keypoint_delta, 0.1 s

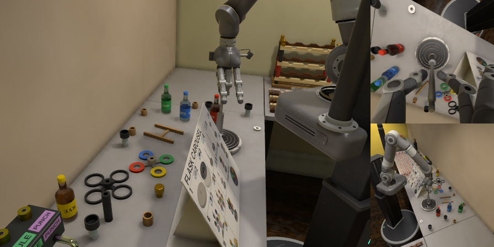R 161 414 1065, 1 100 0, 15 0 -99, 22, tips 0 -24 176, 30 122 159, 0 21 178, -30 124 157. Base. Camera 660, 2 47 88, 100 -3 0

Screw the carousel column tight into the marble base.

R500500500500500496499500505t500503500i500502498m500497500r500500500 B500500500
